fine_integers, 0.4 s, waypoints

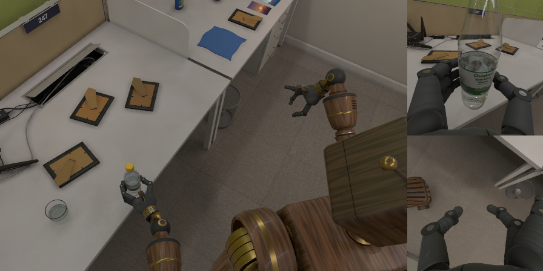R 693 -255 996, 15 41 -90, 99 -14 11, 46, tips 0 -33 145, 23 103 129, 0 30 147, -23 103 129. L 537 492 866, 94 32 -14, 32 -95 0, 53, tips 0 38 144, 23 -33 147, 0 -33 147, -23 -33 147. Camera -78 470 2086, 53 -22 -82, -25 -96 9
69271,-25536,99630,-21448,-19153,-5817,4558,0,-3291,14491,2303,10278,12892,0,3038,14660,-2303,10278,12892,53732,49176,86634,-21938,-3591,-19063,5285,0,3791,14437,2303,-3275,14662,0,-3264,14662,-2303,-3253,14673

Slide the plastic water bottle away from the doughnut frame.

69275,-25547,99615,-21448,-19149,-5821,4599,0,-3330,14465,2303,10269,12901,0,3075,14666,-2303,10269,12901,59274,33669,86236,-24097,841,-20873,3809,0,825,13557,2303,-1528,14265,0,-1518,14264,-2303,-1504,14274
